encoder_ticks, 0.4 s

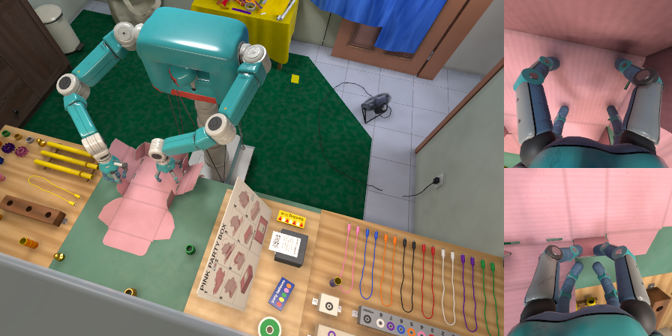R joints 56 47 -60 88 -111 71 -83, 533 -219 80, 19 17 -97, 67 -74 0, 26, tips 0 -20 123, 19 0 123, 0 19 123, -19 0 123. L joints 80 7 -95 68 -96 66 -138, 425 -37 15, 1 0 -100, -81 58 -1, 99, tips 0 56 123, 58 0 123, 0 -57 123, -56 0 123. Torso joints 471. Base. Camera 933 481 1253, -45 -11 -88, -25 97 1
2687,2583,1369,3048,789,2861,1100,26,0,-20,123,19,0,123,0,19,123,-19,0,123,2959,2129,970,2816,958,2802,482,99,0,56,123,58,0,123,0,-57,123,-56,0,123,471,0,0,2048

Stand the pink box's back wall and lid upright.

2677,2572,1361,3032,776,2844,1096,12,0,-10,123,12,0,123,0,13,123,-12,0,123,2945,2124,964,2804,958,2795,473,99,0,56,123,64,0,122,0,-57,123,-60,0,124,471,0,0,2048
